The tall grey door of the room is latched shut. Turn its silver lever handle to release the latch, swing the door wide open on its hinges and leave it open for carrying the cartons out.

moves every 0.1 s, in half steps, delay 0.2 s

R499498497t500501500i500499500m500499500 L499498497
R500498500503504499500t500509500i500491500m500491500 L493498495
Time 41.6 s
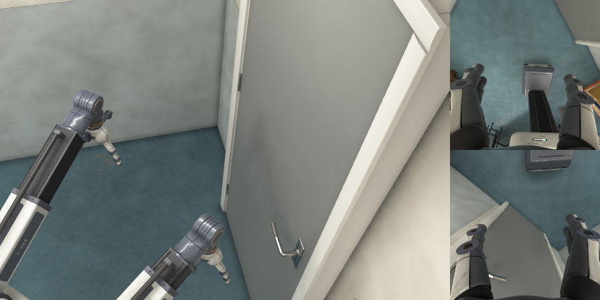C555 R509867404501600500415501552126t500425646i512574647m488574647e492812386 L421852497500600501585500448126t500575645i512426647m488426647e410799475

R503498503505508498500t500512500i500488500m500488500 L481500493500498500500
R509500512508516496500t500511500i500489500m500489500 L467504490500494500500
R515502518513526494500t500508499i500490499m500490499 L458506487500492500500
R523504525520540492500t500507500i500489500m500489500 L445508480500492500500
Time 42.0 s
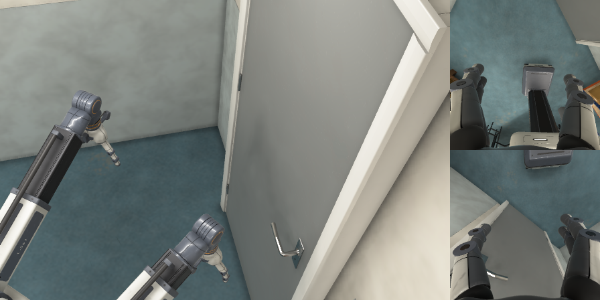C555 R510867404502600502417500556111t500435646i512564647m488564647e492813385 L418853496500600501586500448126t500575645i512426647m488426647e409799474

R527506531527550490500t500506500i500489500m500489500 L428512474500488500500
R532506535529554491500t500506500i500488500m500488500 L412516468500486500500
R533506537529554489500t500507500i500489500m500489500 L404518466500484500500
R536504536531556490500t500508500i500489500m500489500 L401516462500482500500
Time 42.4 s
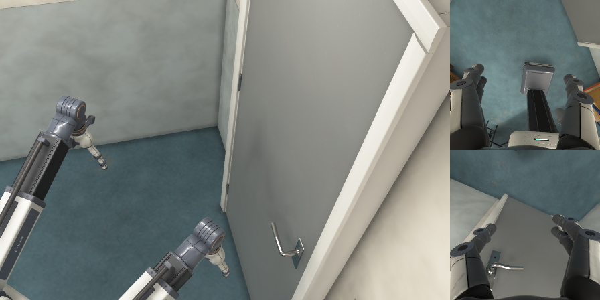C555 R515868411510598515436494577091t500443646i512551647m488551647e492814384 L406855492500600501589500455126t500575645i512426647m488426647e399801470

R535504534531556490500t500508500i500495500m500495500 L400516460500480500500
R535504532531556490500t500509500i500496500m500496500 L400516458499480502500
R535504532533556491500t500509500 L402516459499480502500
R538502531533556491500t500501500i500496500m500496500 L402514459499478502500
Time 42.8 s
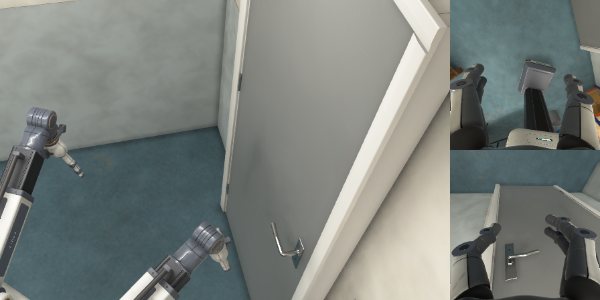C555 R523870419524593529470479593072t500452646i512541647m488541647e491818383 L386859485501600501594499467126t500575645i512426647m488426647e382805462

R537502526533554491500t500512498i500487498m500487498 L400514458500476500500
R538502524535554491500t500503500i500497500m500497500 L400512458499476502500
R539502522535554491500t500514498i500493499m500493499 L400512460499474502500
R539502520537554492500t500497501i500507501m500507501 L403508463499474502500
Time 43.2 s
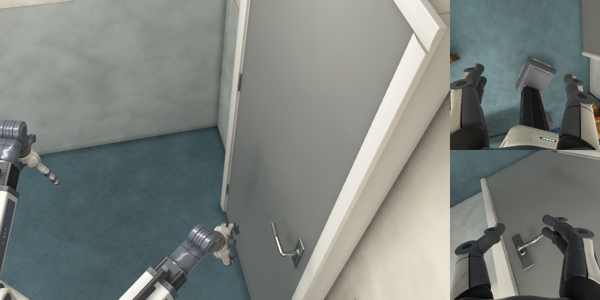C555 R532870426545581537509455589052t500463645i512532646m488532646e488824385 L363863475501600501599499484126t500575645i512426647m488426647e362810451

R538502518537552492500t500496500 L408506467500474500500
R537502515539552493500 L418502473499478502500
R538504512539550493500t500497500i500503500m500503500 L433502480499482502500
R539504510541550491500 L452500487499486502500
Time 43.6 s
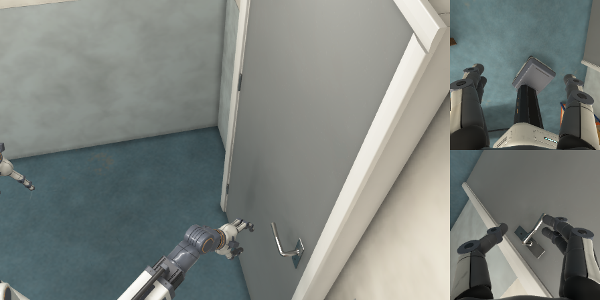C555 R541871430562569537535433566060t500461645i512538647m488538647e487831388 L345865468501600501600499502126t500575645i512426647m488426647e348812444

R540504508541548491500 L467498490500490500500
R536504506539544493500 L482498496
R531502503534538493500 L492498497
R522502499527528495500 L499498497499500502500
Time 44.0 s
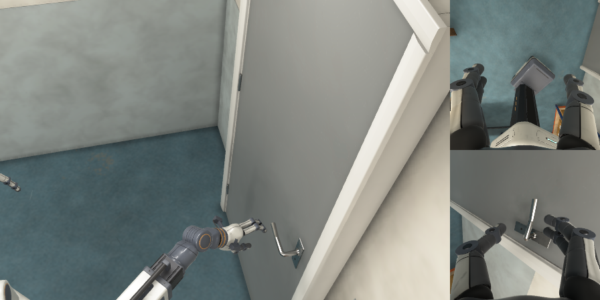C555 R548872432575557532547419535062t500460645i512539647m488539647e486836392 L337865466501600501600499510126t500575645i512426647m488426647e342812443

R513500498518518498500
R505500498509510499500
hold
L500498500
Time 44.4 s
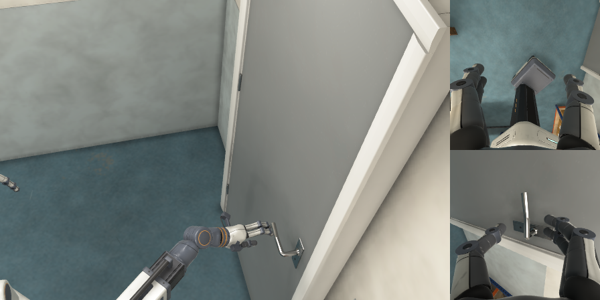C555 R552872432582550527549414512062t500460645i512539647m488539647e487841395 L337865466500600501600500510126t500575645i512426647m488426647e342812443

hold
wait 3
R501496498 L499496497
hold
R501496498
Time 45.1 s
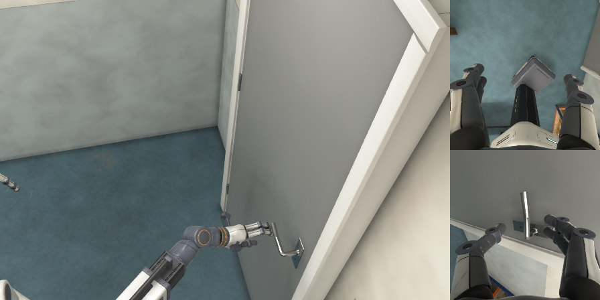C555 R552872432582550527549414511062t500460645i512539647m488539647e487841395 L337865466500600501600500510126t500575645i512426647m488426647e342812443

hold
L501498498
R501500498t500505500i500495500m500495500
R508506503t500512500i500488500m500488500
R519514507t500512500i500488500m500488500
R536524513t500512500i500488500m500488500
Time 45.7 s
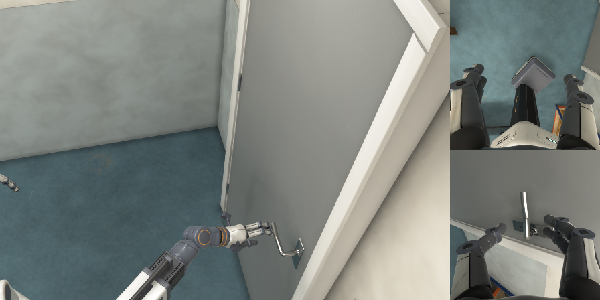C555 R553872432582550527549414511058t500462645i512537647m488537647e487841395 L337865466500600501600500510126t500575645i512426647m488426647e342812443

R547532517t500512500i500487500m500487500
R556538520t500505499i500496499m500496499
R557540518t500515495i500488496m500488496
R552540514498500499500t500504499i500497499m500497499
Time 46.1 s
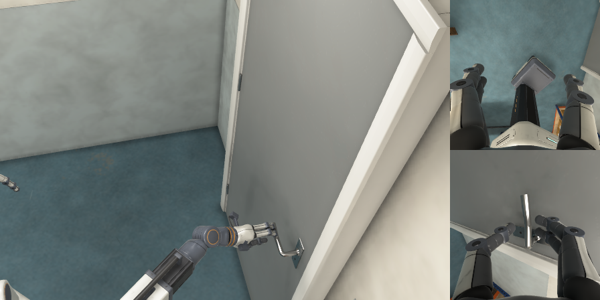C555 R562879436582550526549414511026t500478645i512521647m488521647e496846400 L337865466500600501600500510126t500575645i512426647m488426647e342812443

R539540510494500498500t500513496i500489497m500489497
R520538503486500497500t500518492i500484495m500485495
R506538496477500494500t500520491i500483494m500483494
R496536488469498493500t500490505i500507503m500507503
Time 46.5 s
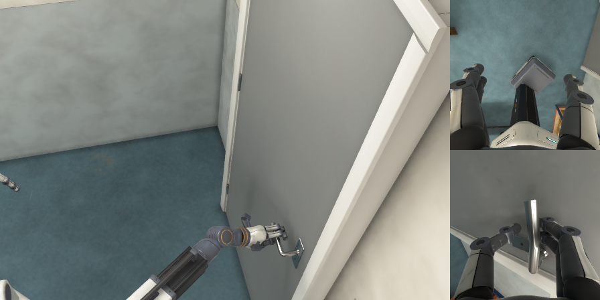C555 R570887438583550525548414514009t500488642i512514644m488514644e502852404 L337865466500600501600500510126t500575645i512426647m488426647e342812443

R493536483465500492500t500483508i500513505m500512505
R495532479463500491500i500514505m500513505
R497528478463500491500i500508502m500508502
R499522478462500493500i500503501m500504501
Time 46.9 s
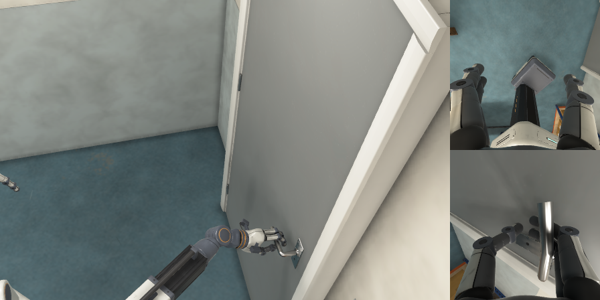C555 R570895435586550512543417535018t500484645i512520647m488518646e502860408 L337865466500600501600500510126t500575645i512426647m488426647e342812443

R501518479462500493500
R502516477463500491500i500498500m500498500
R502514477467500490500i500496500m500497500
R500510481475500493500i500494500m500496500
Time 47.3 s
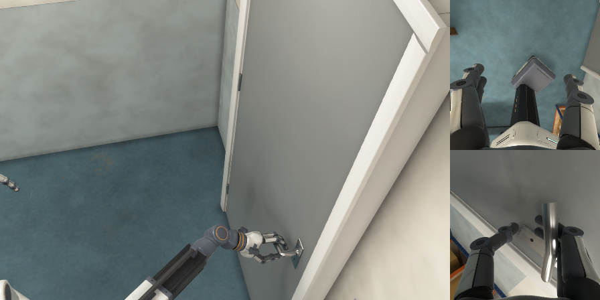C555 R571899431588547500539427556025t500481646i512524648m488523647e501865412 L337865466500600501600500510126t500575645i512426647m488426647e342812443

R495506485482502496500i500494499m500495500
R483504489490504499500i500494499m500494499
R469502493498506499500i500494498
R451500493502508501500i500494499m500495499
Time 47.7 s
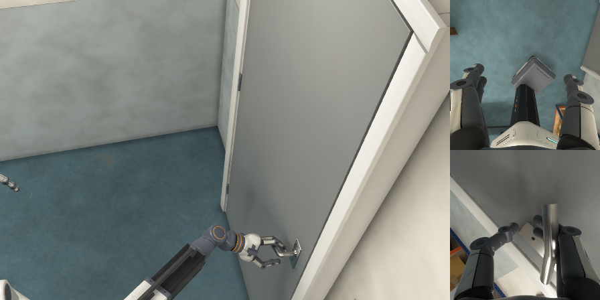C555 R570900428590543493537433565022t500481646i512521648m488521648e501867413 L337865466500600501600500510126t500575645i512426647m488426647e342812443

R436498494504510499500i500495499m500495499
R420496499513512500500i500496499
R407492505521514501500i500496499
R399488510527516503500
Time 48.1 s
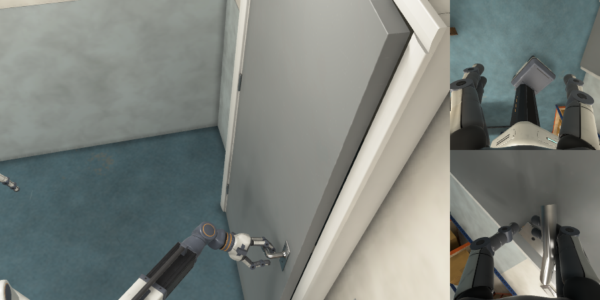C555 R558900428589544489542431560019t500481646i512518647m488517647e490867414 L337865466500600501600500510126t500575645i512426647m488426647e342812443

R397486514529518502500
R404486519531516503500i500498499
R412486520532516501500
R420484520532514501500i500500499m500499499
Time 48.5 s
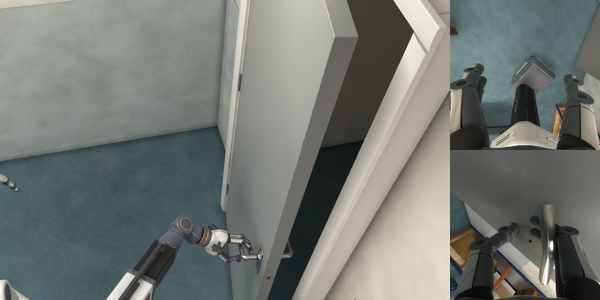C555 R538898431587548488549422540017t500481646i512516646m488516646e474862416 L337865466500600501600500510126t500575645i512426647m488426647e342812443

R429484519532514499500m500500499
R438482520532512499500i500502501
R445482518530510498500i500502501m500501500
R453480517529508497500i500502501
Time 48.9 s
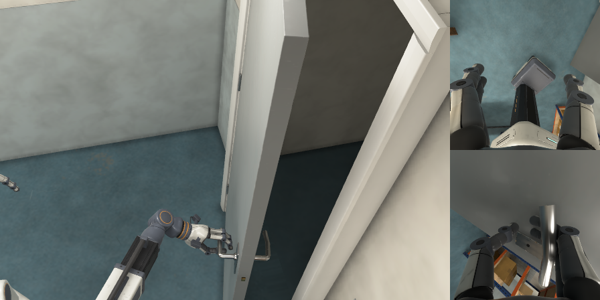C555 R524895435586550490551416520017t500481646i512516645m488516646e465860417 L337865466500600501600500510126t500575645i512426647m488426647e342812443

R463478514526508499500m500500501
R474474512522506499500m500500501
R482474508516504497500m500500501
R492478504511504498500
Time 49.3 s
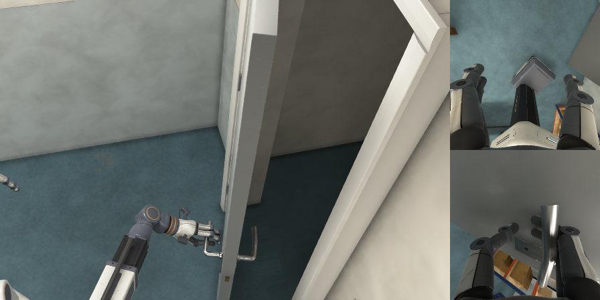C555 R515891438586551495551414501019t500481646i512517646m488517646e457856417 L337865466500600501600500510126t500575645i512426647m488426647e342812443

R496484501
R498490499
Rm500502500
hold
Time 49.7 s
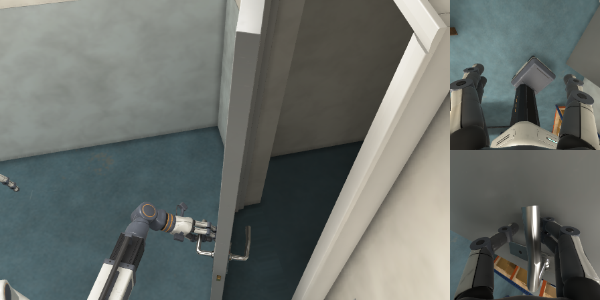C555 R513888439586550497550414494018t500481646i512517647m488516646e455853417 L337865466500600501600500510126t500575645i512426647m488426647e342812443

Rm500503500
R498496499t500495500i500505500m500508500
R491490501502502501500t500487500i500513500m500518500
R480484501t500485500i500515500m500522500
R467476503500504500500m500515500
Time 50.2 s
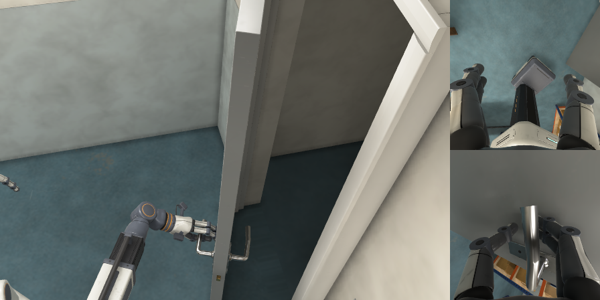C555 R513887440586550496550414494028t500477646i512522647m488523646e454852417 L337865466500600501600500510126t500575645i512426647m488426647e342812443

R456472505498506499500m500504500
R449472507501504498500m500498500
R447470505501502498500
R448454496499500502500m500498500
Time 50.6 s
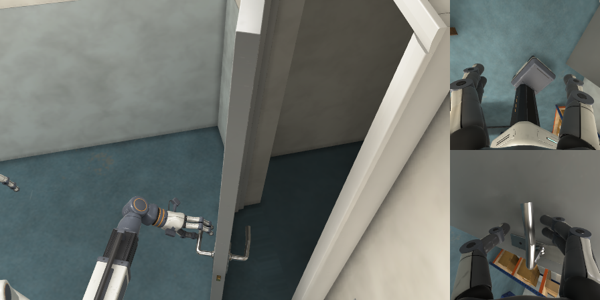C555 R504882441586550494549413492051t500466646i512533647m488535646e447849419 L337865466500600501600500510126t500575645i512426647m488426647e342812443

R454430486499498510500
R470406464498496518500
R483390447496494524500
R488382438495494526500
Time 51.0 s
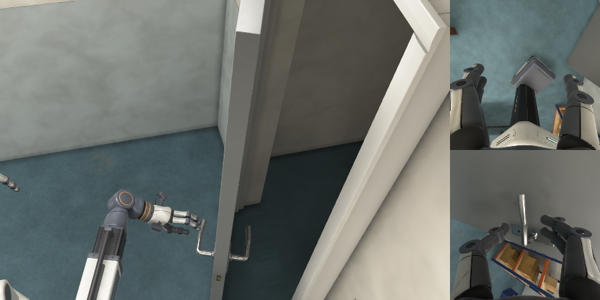C555 R496872439584553495553416493051t500466646i512533647m488534646e442841418 L337865466500600501600500510126t500575645i512426647m488426647e342812443

R487382436497492527500
R489386430497490527500
R491390425497488527500
R495392420498488525500
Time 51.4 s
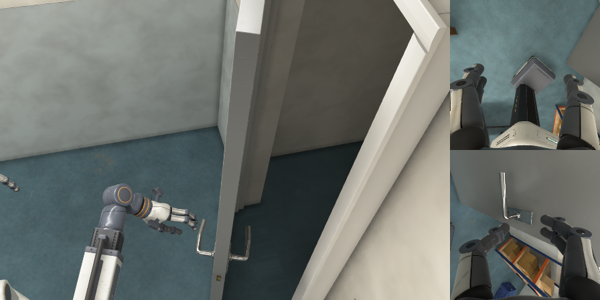C555 R492846425572570498570428499051t500466646i512533647m488534646e444811402 L337865466500600501600500510126t500575645i512426647m488426647e342812443

R501396415498488523500
R511400410500486523500
R523408406501482522500
R543424403500480519500
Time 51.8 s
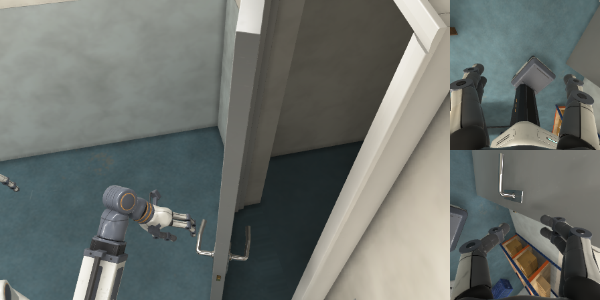C555 R491828410560580504580440506051t500466646i512533647m488534646e448795390 L337865466500600501600500510126t500575645i512426647m488426647e342812443

R566442405501478515500
R590462420507474511500
R606476440513466507500
R606484464516462502500
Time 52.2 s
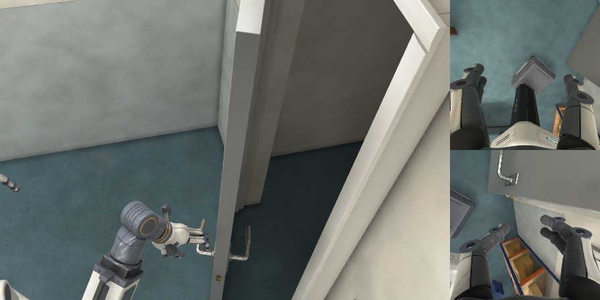C555 R501814392548587513585451519051t500466646i512533647m488534646e460780371 L337865466500600501600500510126t500575645i512426647m488426647e342812443

R595484483522460499500
R580486503525458496500
R570486519527458495500
R560486528529460496500
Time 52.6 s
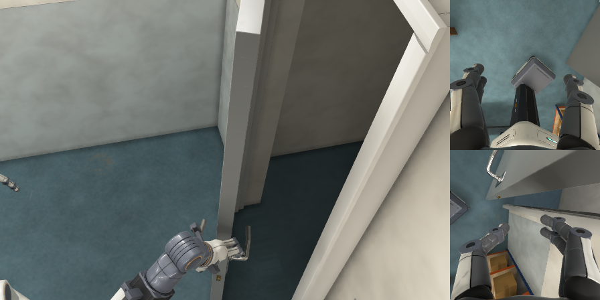C555 R521810386539585536579449535051t500466646i512533647m488534646e480776356 L337865466500600501600500510126t500575645i512426647m488426647e342812443

R553488530532462494500
R546488531532462494500
R541488534532462494500
R534490536532462494500
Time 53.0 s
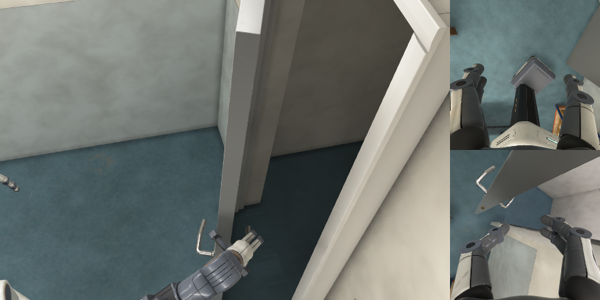C555 R533808392528573562565438544051t500466646i512533647m488534646e496778348 L337865466500600501600500510126t500575645i512426647m488426647e342812443

R527492537534462495500
R519492536534464495500
R512492536534464495500
R502494537532464494500
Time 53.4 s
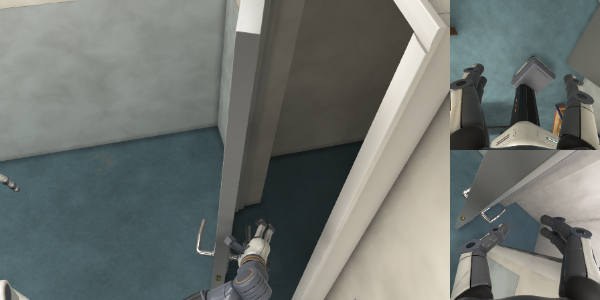C555 R540805402508554584549425544050t500466646i512533647m488534646e514785345 L337865466500600501600500510126t500575645i512426647m488426647e342812443

R494496536532464494500
R480498531529468496500
R474498525524474498500
R474498518515482499500
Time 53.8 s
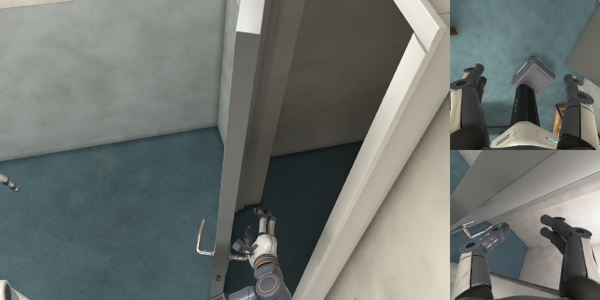C555 R538805409487535593536414537050t500466646i512533647m488534646e524794347 L337865466500600501600500510126t500575645i512426647m488426647e342812443

R483498511509490499500
R490498503
R496498501502498501500
R498498499
